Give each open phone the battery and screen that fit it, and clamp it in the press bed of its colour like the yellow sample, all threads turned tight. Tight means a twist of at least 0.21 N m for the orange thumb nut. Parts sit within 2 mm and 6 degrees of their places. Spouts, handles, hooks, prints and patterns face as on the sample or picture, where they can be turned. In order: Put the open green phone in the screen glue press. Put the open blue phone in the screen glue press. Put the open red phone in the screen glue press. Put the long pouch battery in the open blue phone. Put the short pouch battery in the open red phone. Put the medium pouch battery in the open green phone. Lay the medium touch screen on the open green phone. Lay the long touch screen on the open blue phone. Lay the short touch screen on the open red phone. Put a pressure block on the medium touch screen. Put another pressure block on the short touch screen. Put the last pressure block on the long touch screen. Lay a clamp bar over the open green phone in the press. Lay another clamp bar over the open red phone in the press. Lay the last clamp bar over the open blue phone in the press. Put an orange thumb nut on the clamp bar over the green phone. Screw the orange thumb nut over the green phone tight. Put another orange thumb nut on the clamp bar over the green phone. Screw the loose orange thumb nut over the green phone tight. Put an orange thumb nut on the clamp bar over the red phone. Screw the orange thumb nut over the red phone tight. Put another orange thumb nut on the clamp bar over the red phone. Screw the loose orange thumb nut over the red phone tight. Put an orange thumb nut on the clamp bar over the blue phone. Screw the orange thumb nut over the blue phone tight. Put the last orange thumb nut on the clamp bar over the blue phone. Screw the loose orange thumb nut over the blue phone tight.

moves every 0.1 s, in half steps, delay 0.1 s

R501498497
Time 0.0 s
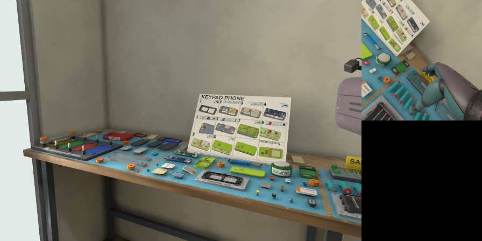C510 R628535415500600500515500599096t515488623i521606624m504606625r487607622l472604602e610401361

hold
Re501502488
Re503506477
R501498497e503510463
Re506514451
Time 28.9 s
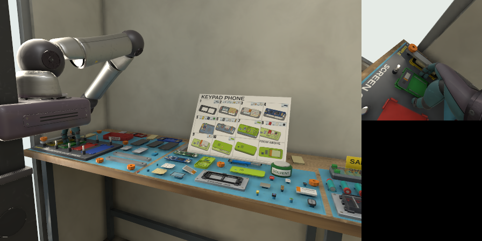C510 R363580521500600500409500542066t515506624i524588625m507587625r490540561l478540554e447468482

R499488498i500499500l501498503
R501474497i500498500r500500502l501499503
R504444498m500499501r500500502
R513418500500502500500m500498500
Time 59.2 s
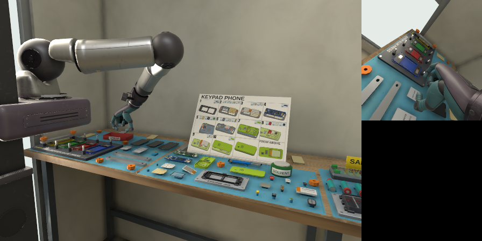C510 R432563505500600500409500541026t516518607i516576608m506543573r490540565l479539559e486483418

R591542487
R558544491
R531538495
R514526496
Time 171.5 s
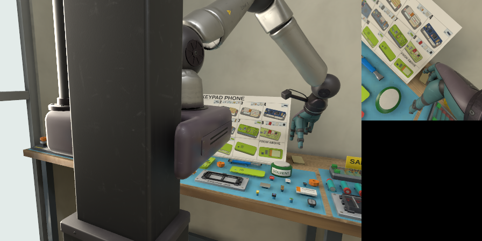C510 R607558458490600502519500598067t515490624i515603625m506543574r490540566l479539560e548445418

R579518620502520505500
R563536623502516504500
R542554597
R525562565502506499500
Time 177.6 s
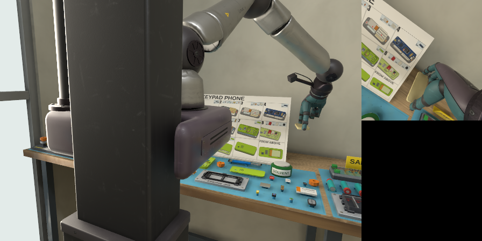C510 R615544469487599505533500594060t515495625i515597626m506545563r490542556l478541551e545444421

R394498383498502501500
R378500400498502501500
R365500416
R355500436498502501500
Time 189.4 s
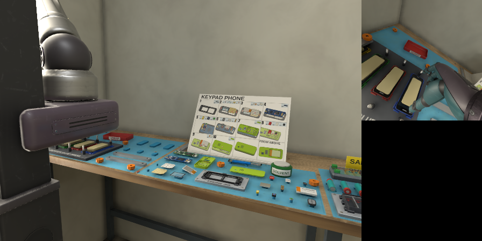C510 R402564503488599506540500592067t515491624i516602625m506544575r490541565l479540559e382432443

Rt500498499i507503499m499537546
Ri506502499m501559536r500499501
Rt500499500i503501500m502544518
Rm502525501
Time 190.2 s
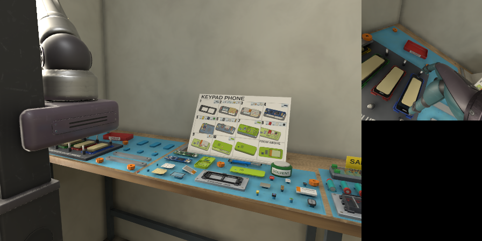C510 R402564503488599506540500592096t515488623i523606624m506606625r490540566l479540559e382432443

R517492503500508500500m500499500
R545492512500520500500t500501500
R576494523499530498500
R608496534497544497500
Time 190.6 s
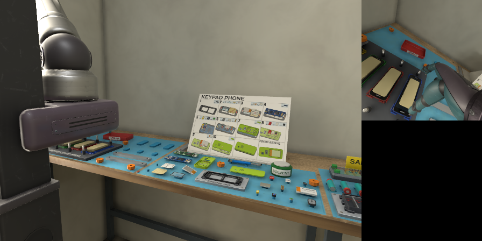C510 R405563504488599506545500589096t515488623i523606624m506606625r490540566l479540559e382432443

R628498541496554495500
R640498546496564495500
R644498547495570494500
R645498548495574494500
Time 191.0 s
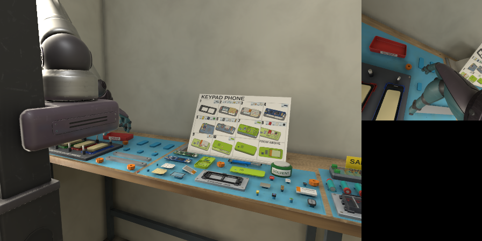C510 R424563510492599507568501573096t515489623i523606624m506605625r490540566l479540559e382436447

R645498548493576494500e456606548
R645498548493578494500e472616559
R647496548494578496500e497620570
R647496548494578496500e520620577
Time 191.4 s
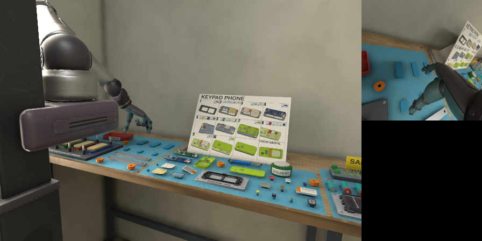C510 R447563518497600505592501540096t515489623i523606624m506605625r490540566l479540559e377450454

R647498548492578497500e549616583
R647500548493576499500
R646500546493574499500
R648502545496568500500
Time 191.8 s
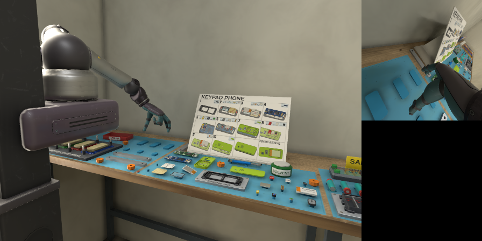C510 R469563526499600502600501500096t515489623i523606624m506605625r490540566l479540559e382468467

R643506543496564500500
R624514536497552499500
R596522529498540501500
R563524518500524500500
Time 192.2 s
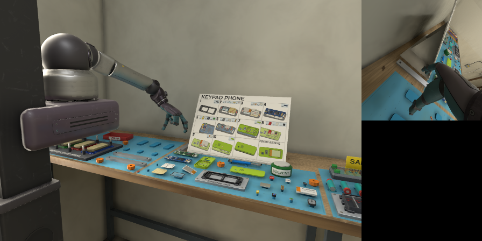C510 R490564532500600500595500467096t515489623i523606624m506605625r490540566l479540559e402481478

R535522508
R516516501502506499500
hold
hold
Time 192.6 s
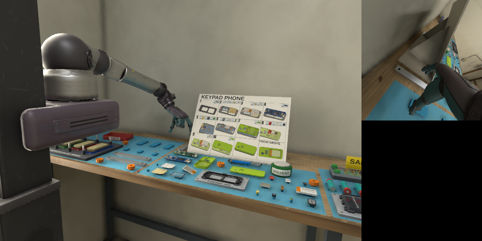C510 R496568534500600500592500460096t515489623i523606624m506605625r490540566l479540559e413486481

hold
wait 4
R499506498
R499518498
R499540498
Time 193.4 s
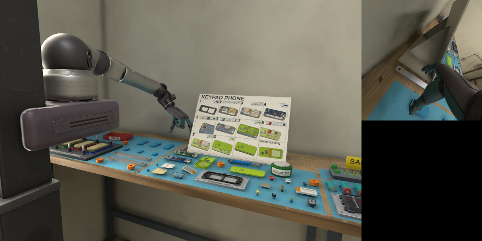C510 R496568534500600500591500460096t515489623i523606624m506605625r490540566l479540559e413487481

R499556498
R501558497
R501552497
R501536497
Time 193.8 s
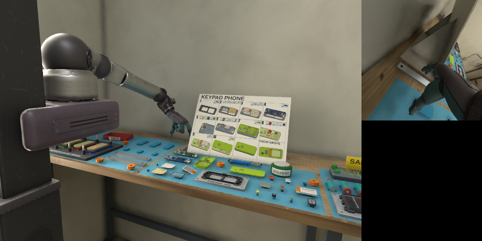C510 R496575534500600500592500460096t515489623i523606624m506605625r490540566l479540559e414491481

R501524497
hold
hold
hold
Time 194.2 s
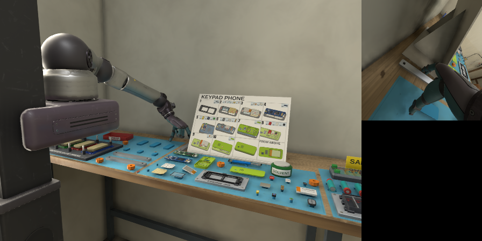C510 R496580534500600500591500460096t515489623i523606624m506605625r490540566l479540559e415494481

R501500497
hold
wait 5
Rt500515501i500484501m500488500
hold
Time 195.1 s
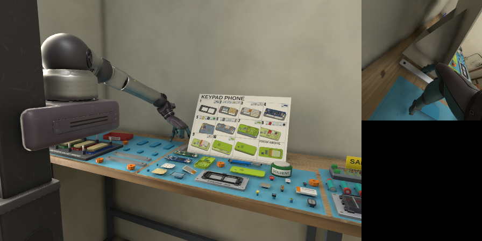C510 R496580534500600500591500460096t515489623i523605624m506605625r490540566l479540559e415495481

Rt500512501i500487500m500488500
Rt500507501i500503500m500502500
Rt500504498
Rt500501498
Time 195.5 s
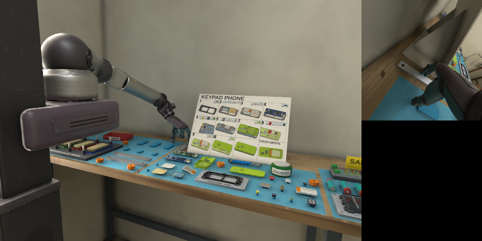C510 R496580534500600500592500460073t515506626i523593625m506595625r490540566l479540559e415494481

Rt500507499
Rt500511500
Rt500511500
Rt500510500
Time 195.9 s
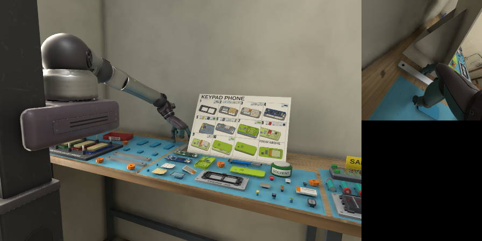C510 R496580534500600500591500460067t515514624i523596625m506598625r490540566l479540559e415495481

Rt500501500m500499500
Rt500502499i500495500m500495500r500500499
Rt501509498i500491501m500490500r500500497l500500498
R498498496t501518496i500487501m500487500
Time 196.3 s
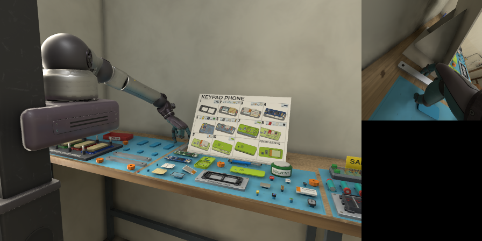C510 R496580534500600500591500460059t515520624i523594625m506595625r490540566l479540559e415495481

Rt501519495i500488500m500488499r500500497l500500497
Rt501514496i500489499m500490499r500500497
R499500498t501510498i499490499m500491499r500500497l501501498
Rt500508499i499491499m500491499r500500497l501501498
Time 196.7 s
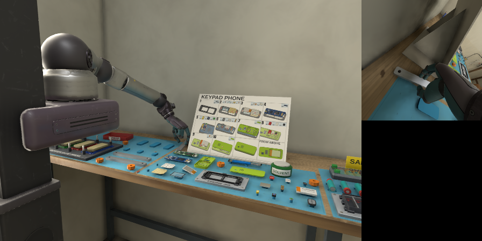C510 R496580534500600500591500460024t517540619i523579625m506581624r490540562l479540556e415494481

Rt500506499i500493499m500493499r500500497l500501498
Rt500506499i500493499m500493499l500500498
Rt498478506i501498501m500495502r500500507l500499502
Ri501500501r499502506
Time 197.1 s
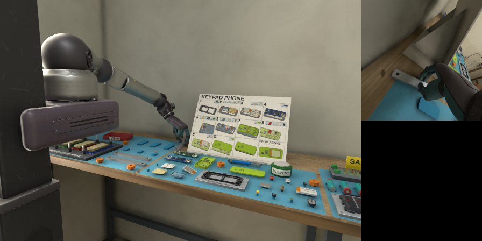C510 R496581534500600500591500460008t517547618i523569624m506572623r491540559l479541553e415494481

Rr499501505
R499498498r500500502l500500502
hold
Rl500500502
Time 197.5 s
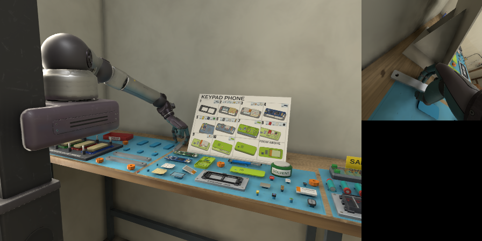C510 R495580534500600500591500460030t515524624i524570625m506569625r490540566l479540557e415494481

Rm501501500l500500502
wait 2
Rl500499501
R504498494
R509498485m499500500e498504501
R510498482e496504500
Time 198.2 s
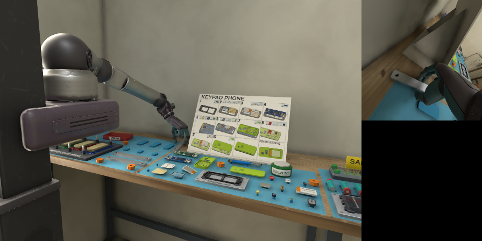C510 R496580534500600500591500460030t515524625i524570625m507570625r490540566l478539560e415494481

hold
R505498491
hold
hold
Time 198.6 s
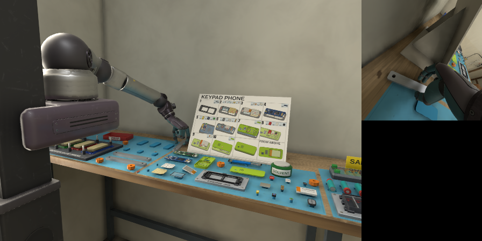C510 R496580532500600500591500460030t515524625i524570625m506570625r490540566l478539560e414495481

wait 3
R500498496500492500500
R500500496500484500500
R498502495500478500500
R498506495500476500500
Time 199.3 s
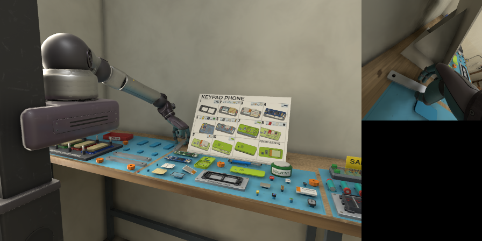C510 R497580532500600500593500464030t515524625i524570625m506570625r490540566l478539560e413494481

R498510495500480500500
R498512496
hold
R501504497
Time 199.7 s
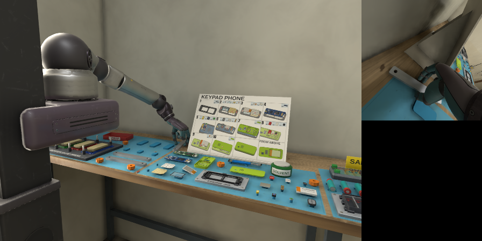C510 R496582532500600500596500473030t515524625i524570625m506570625r490540566l478539560e411493481

hold
hold
Rt500505500i500495500m500495500
hold
Rt500506500i500495500m500495500
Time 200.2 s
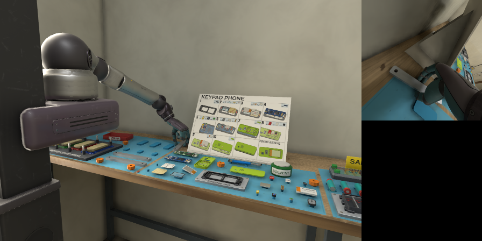C510 R496582532500600500596500474026t515526625i524567626m506567625r490540566l478539560e411493481

Rt500506500i500495500m500495500
Ri500494500m500495500
Rt501505498i500498499m500498499
Rt501513496i499495498m500496497r500500498l501501498
Rt502521493i498492497m500493496r500500497
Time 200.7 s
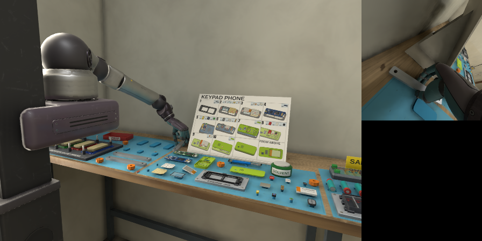C510 R496582532500600500596500473020t515527625i524563626m506563626r490540566l478539560e411493481

Rt502522493i498491497m500491496l501501497
Ri498490497r500500497
R501498497r500500497l500500498
R501492497i499490497r500500497l500500498
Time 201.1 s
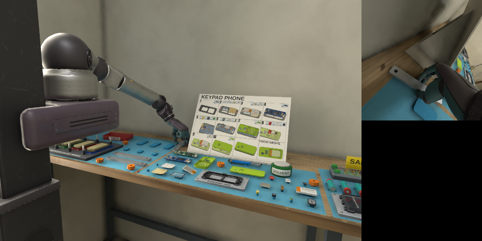C510 R496582532500600500596500473018t515530624i523563625m506564625r490540562l479540556e411493481

R501484497r500500497l500500498
R501468497
R497450499r500501497l500501498
R487424500500498500500
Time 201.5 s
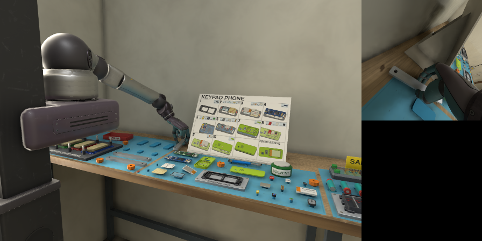C510 R496580532500600500596500473018t515530624i524563625m507564625r491540559l479540554e410492480

R468404501500496500500
R443406504500482500500r499501499l500501498
R420422503500468500500
R408450505500456500500e416440466
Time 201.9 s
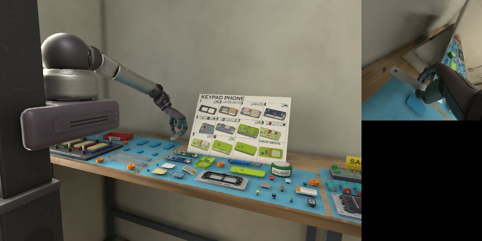C510 R491567532500600500597500478018t515530624i524563625m507564625r490541557l478541552e406483479

R403472504500450500500r500501499
R406486505500446500500
R409492504500446500500
R411496503501446502500
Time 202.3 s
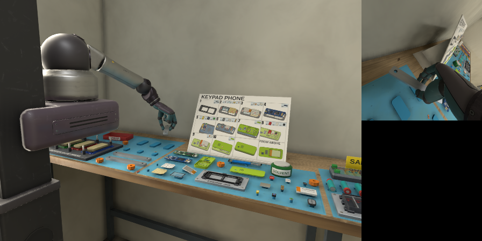C510 R477563534500600500600500504018t515530624i524563625m507564625r490542556l478542551e393474474

R414498499501446502500
R416498499500446500500
R418498498500446500500
R420496499500446500500
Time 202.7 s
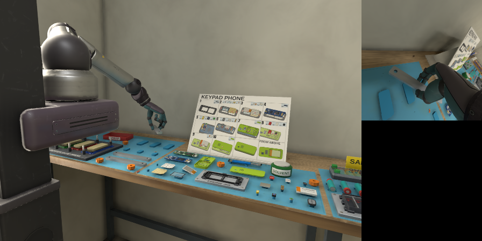C510 R463562534500600500595500532018t515530624i524563625m507564625r490542556l478542551e387465468

R422496498500446500500
R424496497501446502500
R425498495503446501500
R425498495503446501500
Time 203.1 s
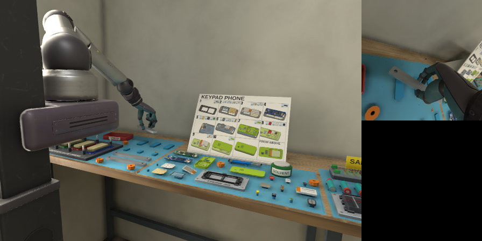C510 R451562534500600499582501557018t515530624i524563625m507564625r490542556l478542551e386456464

R426498492500446500500
R427496494500446500500
R426496492500446500500t503520494r500501500
R428496491501448502500
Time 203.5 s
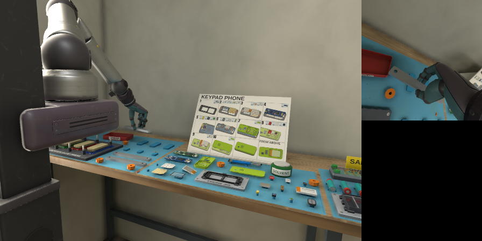C510 R440563534500600499562500578018t515530624i524563625m507564625r490542556l478542551e391446461

R428496491501446502500
R428496491501446502500
R428496491500446500500
R428496491503446501500
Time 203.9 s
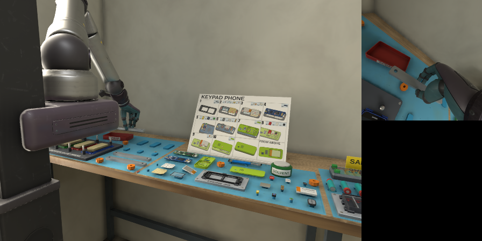C510 R429563533500600499538501593018t515530624i524563625m507564625r490543556l478542551e401439460

R427496489503446501500
R429496488501446502500
R429496488501446502500
R429496488500446500500
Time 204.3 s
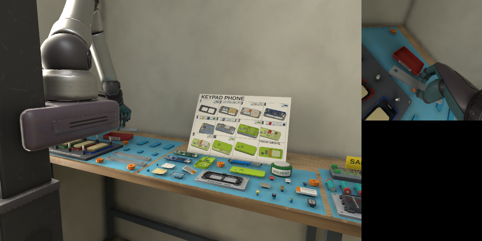C510 R418562531500600500510500599018t515530624i524563625m507564625r490543556l478542551e411435460

R428496487500446500500
R427496485501446502500
R427496485501446502500
R426496483501446502500
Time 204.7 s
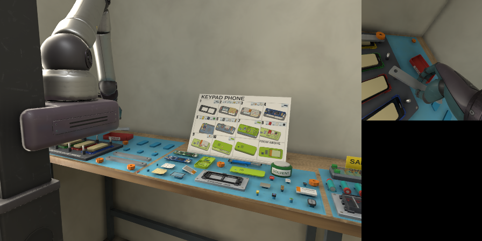C510 R406562530500600500482500598018t515530624i524563625m507564625r490543556l478542551e421434460

R425496484501446502500
R422498483501446502500
R422498483501446502500
R421498481500448500500
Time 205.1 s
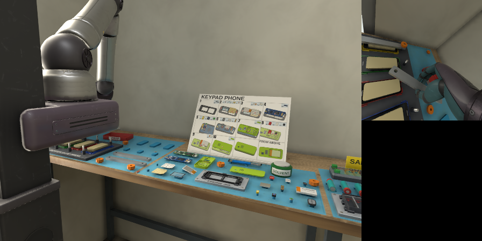C510 R395562528500600500454500589018t515530624i524563625m507564625r490543556l478542551e432436462

R418496480500448500500
R416496479501446502500
R415496477501446502500
R412500476501446502500
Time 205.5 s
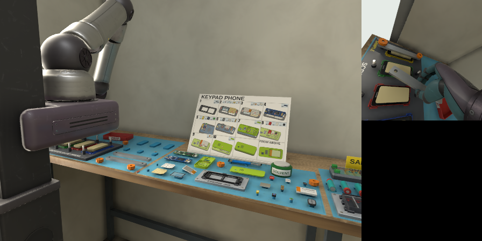C510 R382562525500600500431500573018t515530624i524563625m507564625r490543556l478542551e441441465

R410502475501448502500
R414510475501452502500
R425518479501460502500
R447522485500470500500
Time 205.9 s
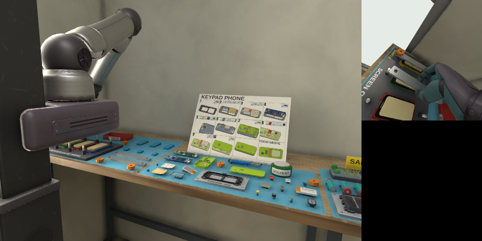C510 R368563522500600500414500551018t515530624i524563625m507564625r490543556l478542551e447452470

R466524489500482500500
R483516492
R493510494501496502500
hold
